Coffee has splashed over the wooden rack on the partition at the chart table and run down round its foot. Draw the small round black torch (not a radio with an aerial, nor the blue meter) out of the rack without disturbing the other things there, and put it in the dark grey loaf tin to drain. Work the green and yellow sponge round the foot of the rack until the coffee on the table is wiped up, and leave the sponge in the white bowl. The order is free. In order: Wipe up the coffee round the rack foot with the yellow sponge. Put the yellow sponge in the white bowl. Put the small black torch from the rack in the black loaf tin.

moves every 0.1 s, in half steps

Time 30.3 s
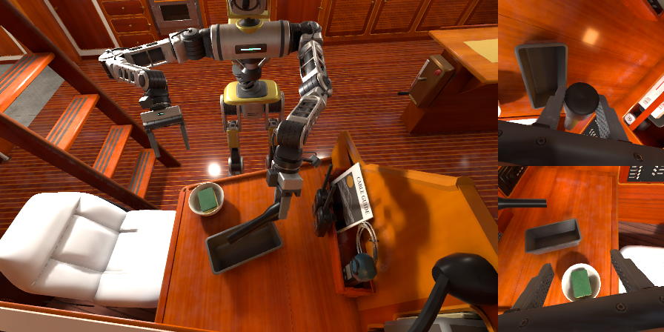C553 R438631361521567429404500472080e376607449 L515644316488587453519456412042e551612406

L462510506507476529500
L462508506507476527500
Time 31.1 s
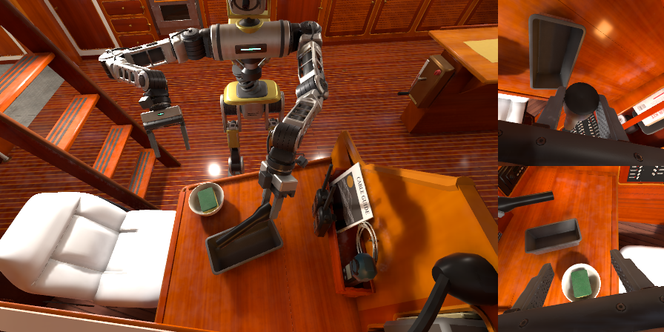C553 R438631361521567429404500472080e376607449 L509646317480587454539464415042e548614406

R500524500e500520500 L500522500e498526500
R500536500e500534500 L500534500e500538500
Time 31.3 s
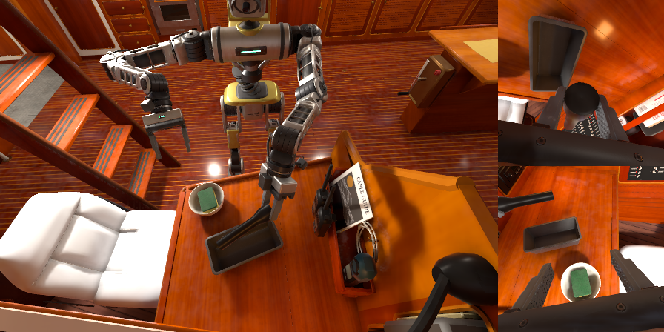C553 R438634361521567429404500472080e376609449 L509649317480587455539464415042e548617406

R500546500e500544500 L500544500e502546500
R500554502e500550500 L500556500e502554502
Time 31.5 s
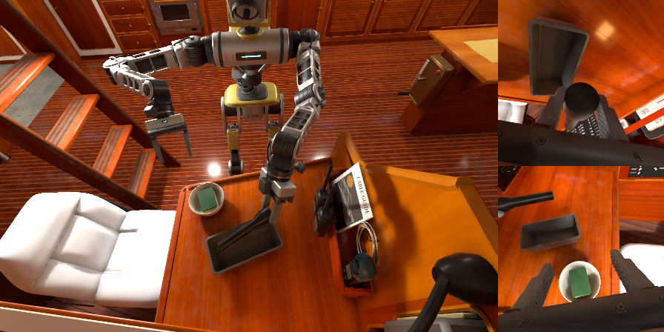C553 R438640361521567429404500472080e375613449 L509654317480587455539464415042e548621407

R500550500e500546500 L500550500e502548500
R500544500e500542500 L500542500e502544500
